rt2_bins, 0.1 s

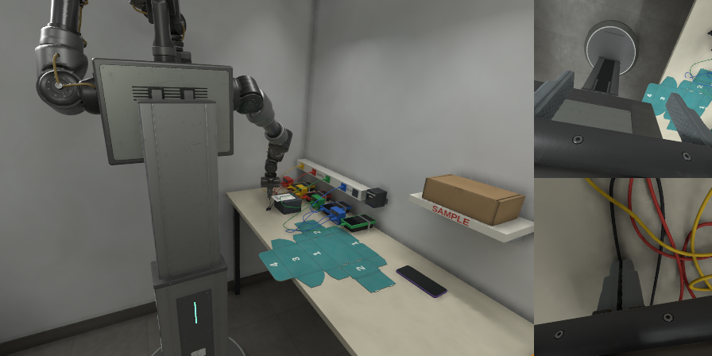R 513 -594 18, 19 -8 -98, -36 -93 1, 2. L 261 -58 639, 0 0 -100, 0 -100 0, 110. Base. Camera -855 106 653, 85 -42 -32, -44 -90 3

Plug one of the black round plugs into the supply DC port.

0 127 143 129 127 126 140 255 128 128 128 128 128 128 0 128 128 128
